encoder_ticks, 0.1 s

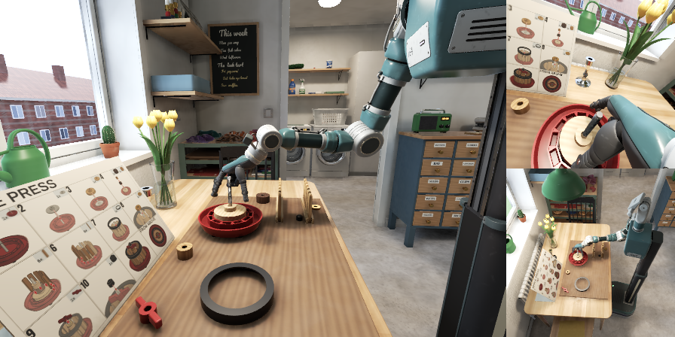R joints 14 19 -30 93 11 -57 47, 556 -57 866, 5 31 -95, 99 -15 0, 96, tips 15 -12 123, 24 104 125, 6 107 125, -10 40 66, -21 39 60. Torso joints 845. Base. Camera 254 612 1136, 31 -92 -24, -95 -31 -1
2209,2259,1708,3102,2173,1403,2584,96,15,-12,123,24,104,125,6,107,125,-10,40,66,-21,39,60,845,0,0,2048

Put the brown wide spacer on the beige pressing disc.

2210,2329,1704,3099,2285,1451,2497,86,15,1,125,24,96,126,6,98,125,-10,40,66,-21,39,60,845,0,0,2048
